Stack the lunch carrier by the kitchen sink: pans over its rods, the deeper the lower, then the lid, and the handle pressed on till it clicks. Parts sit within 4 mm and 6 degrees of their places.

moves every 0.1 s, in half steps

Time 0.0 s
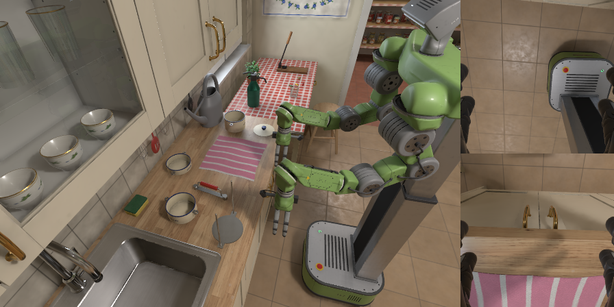C542 R557720492500600500473500404126t518426647i518574647m482574647r482426647e631675501 L543720400500600500527500596126t518574647i518426647m482426647r482574647e616679408

R502498501 L502498501
R502494501 L502494501
R502480501e500482500 L502480501e500482500
R503462499e500466500 L503462499e500464500
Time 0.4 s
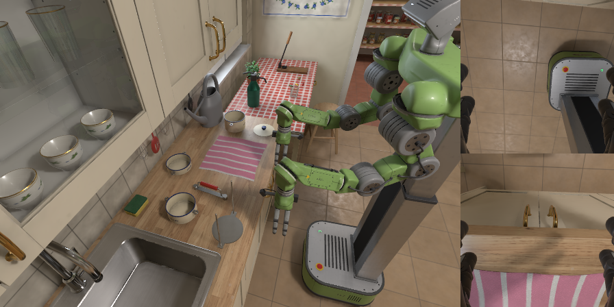C542 R557717492500600500473500404126t518426647i518574647m482574647r482426647e631674501 L543717400500600500527500596126t518574647i518426647m482426647r482574647e616678408

R503448499e500452500 L504448500e500452500
R504446500e498450499 L504446500e500450500
R503450502e500452500 L502448501e498452499
R502462501e500458500 L502460501e498460499
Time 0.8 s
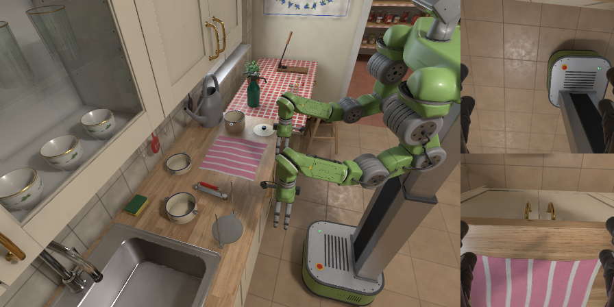C542 R557706492500600500473500404126t518426647i518574647m482574647r482426647e631664501 L543706400500600500527500596126t518574647i518426647m482426647r482574647e616668408

R502478501e500474500 L502478501e500474500
Re500488500
hold
hold
hold
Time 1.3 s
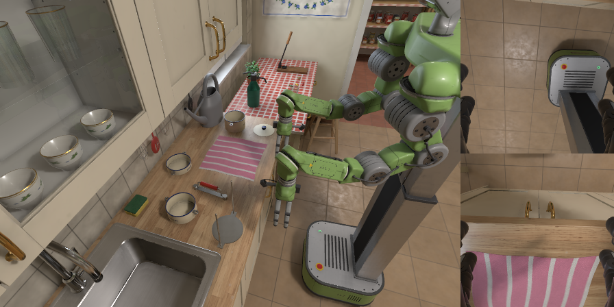C542 R557705492500600500473500404126t518426647i518574647m482574647r482426647e631660501 L543705400500600500527500596126t518574647i518426647m482426647r482574647e616664408

Rt500499500i500501500m500501500r500499500
Rt500494497i500507497m500507497r500493497
Rt500484490i500516491m500516491r500484491
Rt500478484i500523485m500523485r500477485
Rt500480484i500522485m500522485r500478485
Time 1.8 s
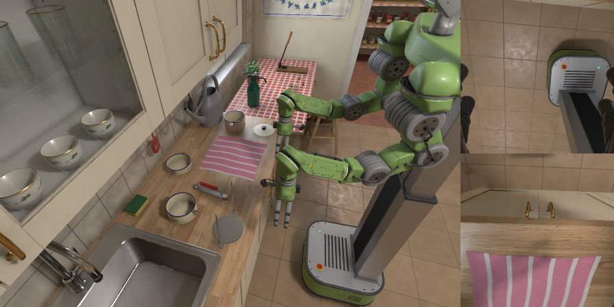C542 R557705492500600500473500404126t518407634i518592637m482592637r482408637e631660501 L543705400500600500527500596126t518574647i518426647m482426647r482574647e616664408

hold
hold
hold
Ri500501499m500501499r500499499
R502498504501502503500t500504503i500496502m500496502r500504502
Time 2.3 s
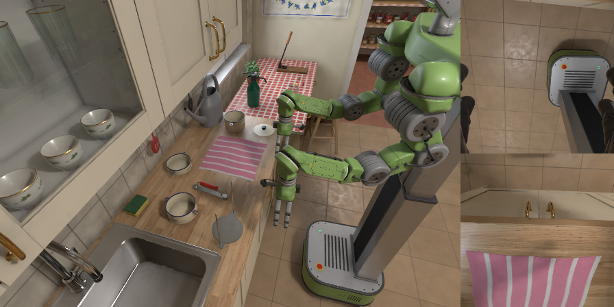C542 R557705492500600500473500404126t518399627i518602629m482602629r482398629e631660501 L543705400500600500527500596126t518574647i518426647m482426647r482574647e616664408

R502490513502508505500t500510508i500489506m500489506r500511506
R501482526502514508500t500512510i500487508m500487508r500513508
R502472538504522514500t500512509i500487508m500487508r500513508
R502466545506528517500t500504503i500492505m500492505r500508505
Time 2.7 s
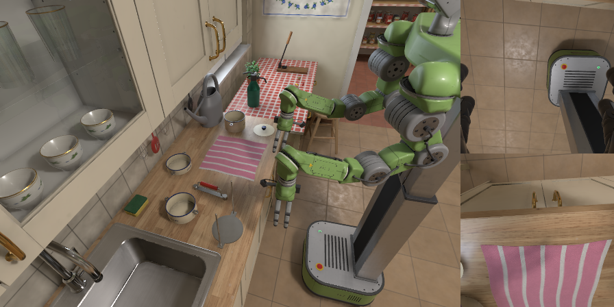C542 R557701497493600503462500408126t518413638i518587638m482587638r482413638e634661502 L543705400500600500527500596126t518574647i518426647m482426647r482574647e616664408

R502464549510530519500t500499499i500499500m500499500r500501500
R502466549511530518500t500502502i500498502m500498502r500502502
R503472543510526515500t500513506i500479508m500479508r500521508
R504478534509522512500t500499500i500501500m500501500r500499500
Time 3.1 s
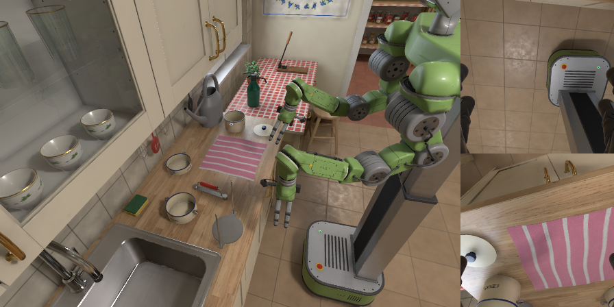C542 R556694507482598512444500417126t518419642i518577643m482577643r482423643e638663504 L543705400500600500527500596126t518574647i518426647m482426647r482574647e616664408

R504486525507516508500t500501500i500500501m500500501r500500501
R503492515504510505500t500500501i500505499m500505499r500495499
R502496508t500500501i500503499m500503499r500497499
Re496514500
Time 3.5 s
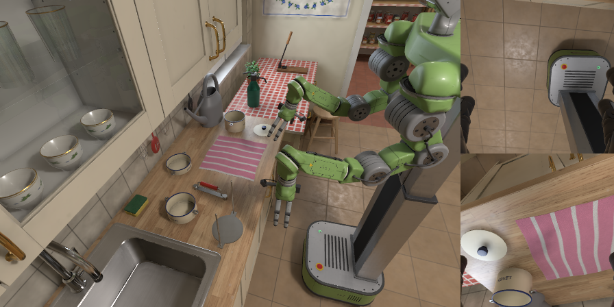C542 R556693510480597515439500420126t518417641i518583642m482583642r482417642e640663504 L543705400500600500527500596126t518574647i518426647m482426647r482574647e616664408

Rt500498499
R503500499
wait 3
R504498500
hold
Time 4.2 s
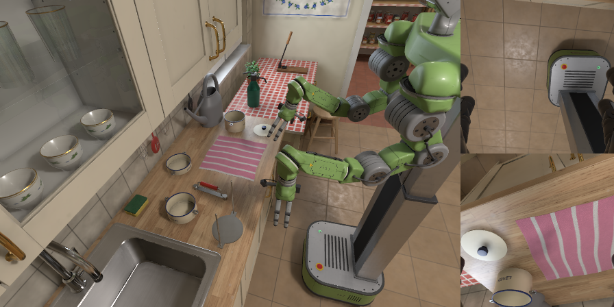C542 R557693510480597515439500420126t518416641i518584641m482584641r482416641e639664504 L543705400500600500527500596126t518574647i518426647m482426647r482574647e616664408

hold
hold
B501499503
B503498511
B507496522
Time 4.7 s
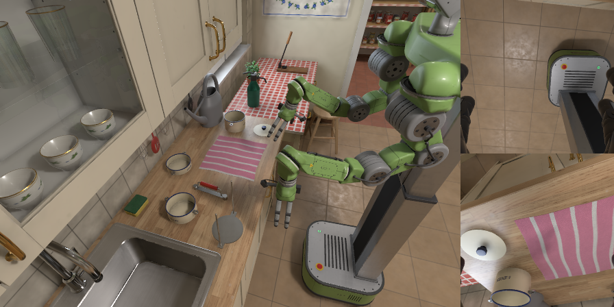C542 R556693509480597515440500420126t518416640i518584641m482584641r482416641e638664504 L543705399500600500526500597126t518574647i518426647m482426647r482574647e616664408

B510495532
B513493542
B516492551
B519490559
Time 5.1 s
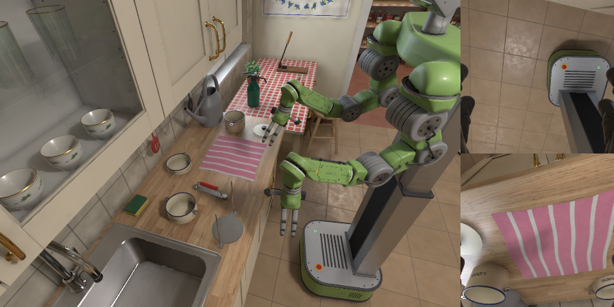C542 R546693500478597513450500413126t518416640i518584641m482584641r482416641e628664504 L546705389500600500514500599126t518574647i518426647m482426647r482574647e617664406

B521490567
B523489573
B525488578
B526487581
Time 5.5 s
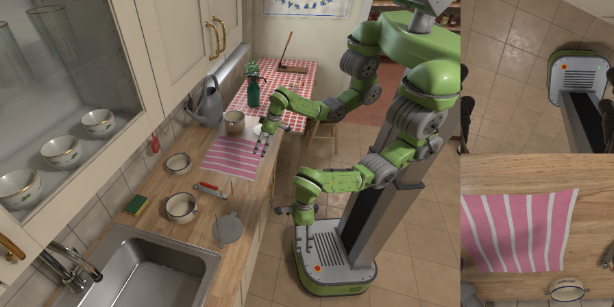C542 R530693481476597508469500405126t518416640i518584641m482584641r482416641e610664502 L553705373500600500494500600126t518574647i518426647m482426647r482574647e620664404

B526487584
B527487585
B527487585
B526488583
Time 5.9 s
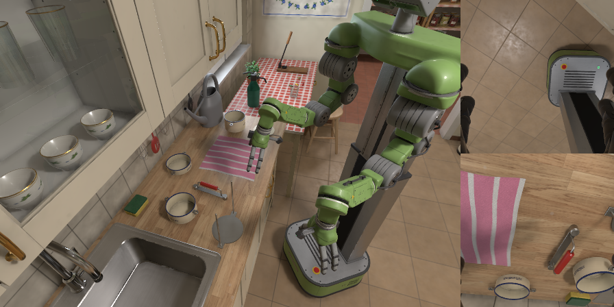C542 R517693456475597502492500400126t518416640i518584641m482584641r482416641e590664496 L566705356500600500470500595126t518574647i518426647m482426647r482574647e623664402

B525488580
B524488575
R503498502 B522489569
B520490563
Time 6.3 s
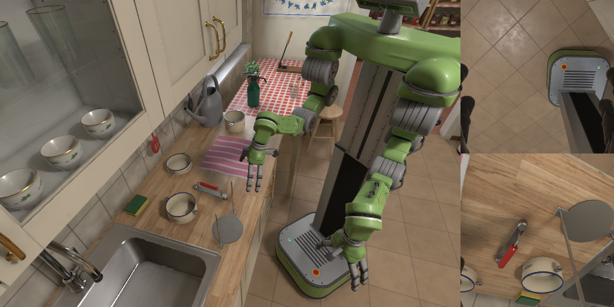C542 R511693431475597497514500401126t518416640i518584641m482584641r482416641e574664485 L580705344500600500450500587126t518574647i518426647m482426647r482574647e626664402

B517491555
B514493546
B511494537
B508496527
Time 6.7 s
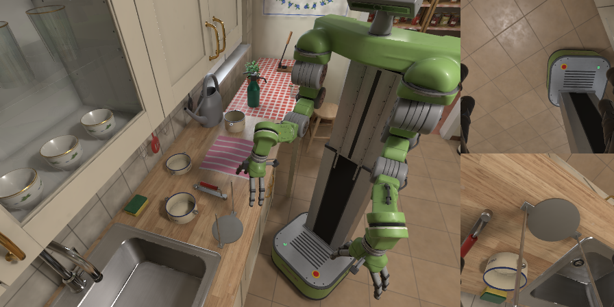C542 R511693415476597493528500404126t518416640i518584641m482584641r482416641e565664477 L591705338500600500439500579126t518574647i518426647m482426647r482574647e628664401

B505497516
hold
hold
hold
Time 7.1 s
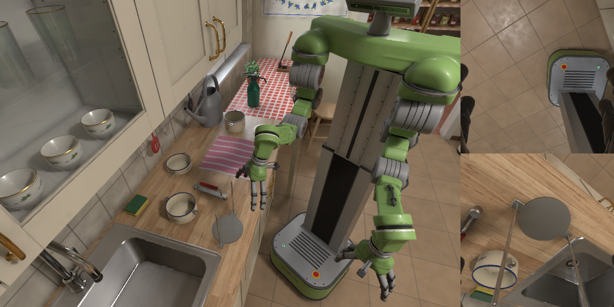C542 R511693411476597493530500405126t518416640i518584641m482584641r482416641e563664475 L593705336500600500436500577126t518574647i518426647m482426647r482574647e629664401

hold
hold
hold
R491506520500498496500
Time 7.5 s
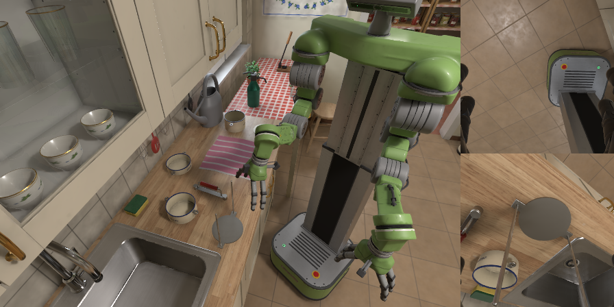C542 R511693411476597492530500405126t518416640i518584641m482584641r482416641e563664475 L593705337500600500436500577126t518574647i518426647m482426647r482574647e629664401

R481514542503494490500e497508514
R471524568506492485500e495508520
R460530587508490482500e492506523
R455534596507490479500e486504520
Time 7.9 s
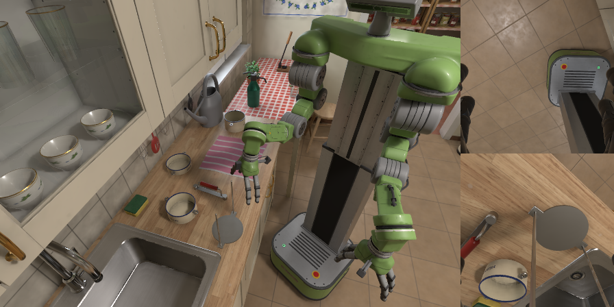C542 R505697423486599495536500407126t518416640i518584641m482584641r482416641e562665479 L593705337500600500436500577126t518574647i518426647m482426647r482574647e629664401

R454536598507488479500
R455536601509488480500
R458532603510490483500e481490512
R464528604511492485500e481494512
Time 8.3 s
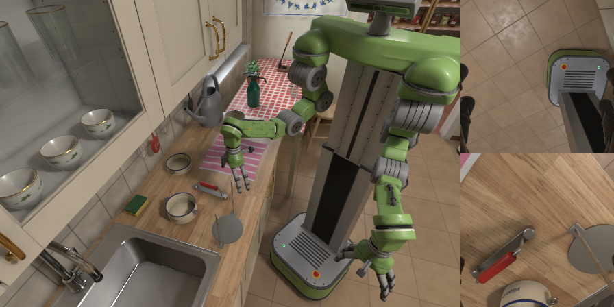C542 R496705444501600499543499410126t518416640i518584641m482584641r482416641e559664483 L593705337500600500436500577126t518574647i518426647m482426647r482574647e629664401

R469526607510494487500e483500513
R475524610509496489500
R478520612507498492500
R483514615506500494500
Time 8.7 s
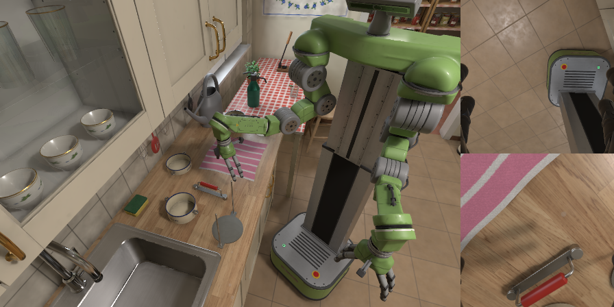C542 R491710466510599504546499411126t518416640i518584641m482584641r482416641e557664486 L593705337500600500436500577126t518574647i518426647m482426647r482574647e629664401

R488512615505500496500e498502520
R492510615504502498500e498504520
R495506614504504500500e500502521
R499504615504504500500e501500519
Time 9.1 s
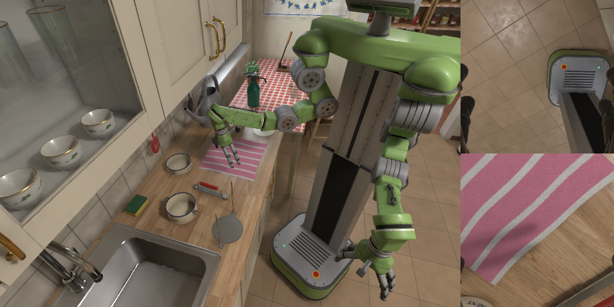C542 R489712490512599505545499411126t518416640i518584641m482584641r482416641e557664491 L593705337500600500436500577126t518574647i518426647m482426647r482574647e629664401

R503502617502504501500e498510520 Le500498500
R505500618502504501500
R506500616502504504500
R508498615502502504500
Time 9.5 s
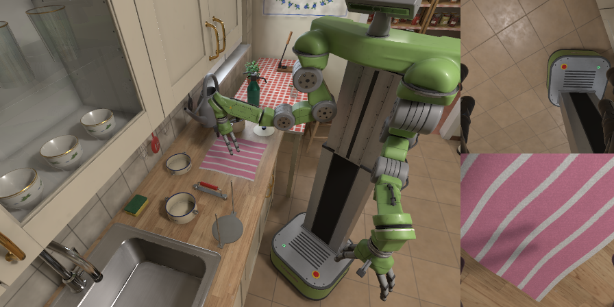C542 R489713514512599504542499409126t518416640i518584641m482584641r482416641e556665495 L593705337500600500436500577126t518574647i518426647m482426647r482574647e629664401

R511496614501500503500
R515494616501498503500
R516494615502498505500
R518492614502496505500
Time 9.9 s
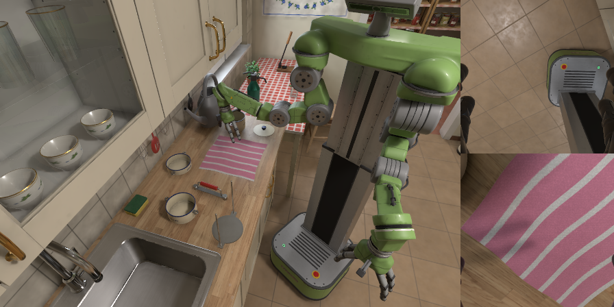C542 R492712537509600503543499410126t518416640i518584641m482584641r482416641e554664501 L593705337500600500436500577126t518574647i518426647m482426647r482574647e629664401

R523490614500494504500
R526488613499492506500
R526488612501492507500
R528486605501492507500e491482545
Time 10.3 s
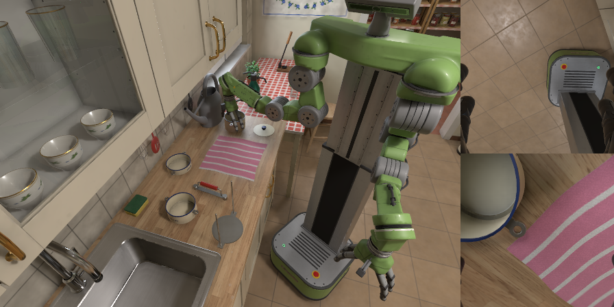C542 R496711560505600502548499412126t518416640i518584641m482584641r482416641e551663511 L593705337500600500436500577126t518574647i518426647m482426647r482574647e629664401

R526488595499492506500e492480546
R523488584500494504500e491482543
R520490574500494504500
R517490560500494504500
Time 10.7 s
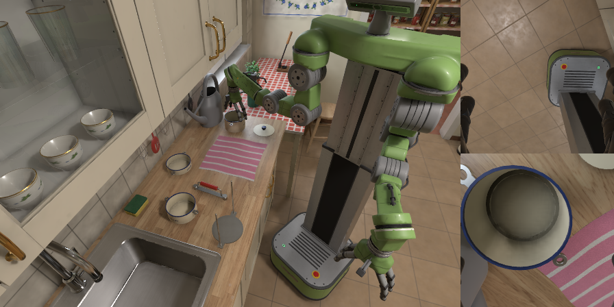C542 R501709576502600500551499414126t518416640i518584641m482584641r482416641e549659520 L593705337500600500436500577126t518574647i518426647m482426647r482574647e629664401

R513492546
R509494533501498503500
R508494523502498501500
R506498510502498501500
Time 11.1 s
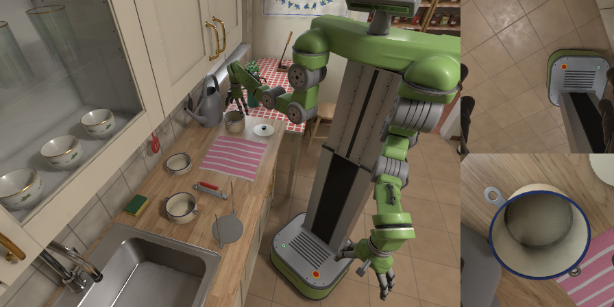C542 R503708585500600499554499416126t518416640i518584641m482584641r482416641e548657525 L593705337500600500436500577126t518574647i518426647m482426647r482574647e629664401

hold
R503498499
hold
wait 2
R502498497
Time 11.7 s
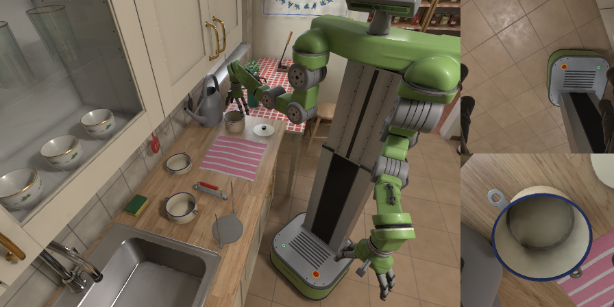C542 R503708586500600500554500416126t518416640i518584641m482584641r482416641e548657525 L593705337500600500436500577126t518574647i518426647m482426647r482574647e629664401

hold
hold
hold
R493512489
